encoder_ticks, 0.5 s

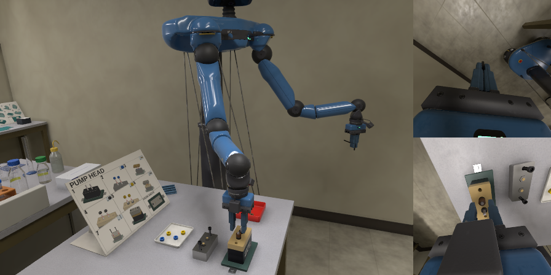R joints 34 26 63 0 -90 33, 503 -502 122, 0 0 -100, -92 -39 1, 29. L joints 31 26 73 0 -99 116, 520 480 177, 0 0 -100, -55 -84 0, 5. Torso joints 790. Base. Camera 1031 -1117 659, -71 66 -26, 69 73 -4
2434,2347,2768,2045,1027,2425,29,2402,2346,2882,2050,916,3366,5,790,0,0,2048

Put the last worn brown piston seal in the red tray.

2435,2352,2715,2048,1079,2424,29,2402,2346,2882,2050,916,3366,0,790,0,0,2048
